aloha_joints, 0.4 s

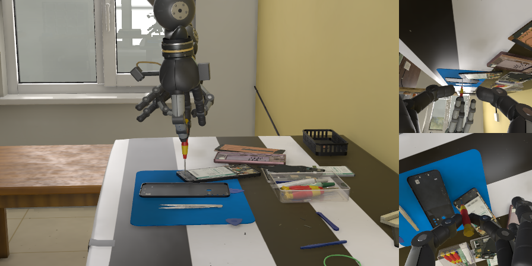R joints 79 3 -105 111 -76 -22 118, 343 58 801, 8 7 -99, 19 98 9, 5, tips 0 -12 144, 23 78 145, 0 11 146, -23 78 145. L joints 72 81 -114 111 -31 24 -64, 348 270 789, 0 -71 -71, 100 0 0, 29, tips 0 24 129, 23 -102 129, 0 -23 131, -23 -103 129. Torso joints 728. Base. Camera 321 -1054 1051, 4 97 -22, 100 -4 0
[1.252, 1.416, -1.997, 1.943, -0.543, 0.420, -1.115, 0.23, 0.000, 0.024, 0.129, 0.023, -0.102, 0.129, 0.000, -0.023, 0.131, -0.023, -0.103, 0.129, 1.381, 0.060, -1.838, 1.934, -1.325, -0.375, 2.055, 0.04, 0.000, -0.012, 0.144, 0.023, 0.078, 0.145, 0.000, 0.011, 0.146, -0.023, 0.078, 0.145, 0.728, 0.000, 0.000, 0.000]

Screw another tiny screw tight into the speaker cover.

[1.256, 1.420, -1.995, 1.950, -0.548, 0.418, -1.113, 0.23, 0.000, 0.024, 0.129, 0.023, -0.102, 0.130, 0.000, -0.023, 0.131, -0.023, -0.103, 0.129, 1.461, 0.060, -1.890, 1.963, -1.242, -0.315, 1.861, 0.00, 0.000, 0.006, 0.136, 0.023, 0.078, 0.145, 0.000, -0.018, 0.130, -0.023, 0.078, 0.145, 0.726, 0.000, 0.000, 0.000]
